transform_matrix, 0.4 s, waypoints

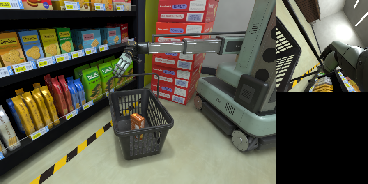R 60 869 409, -36 61 -71, -90 -1 44, 29, tips 14 25 124, 21 69 125, 4 69 126, -13 69 122. Camera -718 933 707, 87 -19 -46, -22 -98 0
matrix: -0.258 -0.898 -0.355 0.060 -0.792 -0.014 0.610 0.869 -0.553 0.439 -0.708 0.409; gripper: 0.029; thumb: 0.014 0.025 0.124; index: 0.021 0.069 0.125; middle: 0.004 0.069 0.126; ring: -0.013 0.069 0.122

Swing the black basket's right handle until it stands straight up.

matrix: -0.258 -0.898 -0.356 0.080 -0.793 -0.014 0.610 0.864 -0.553 0.439 -0.708 0.454; gripper: 0.035; thumb: 0.015 0.023 0.124; index: 0.021 0.071 0.125; middle: 0.004 0.071 0.126; ring: -0.013 0.072 0.121
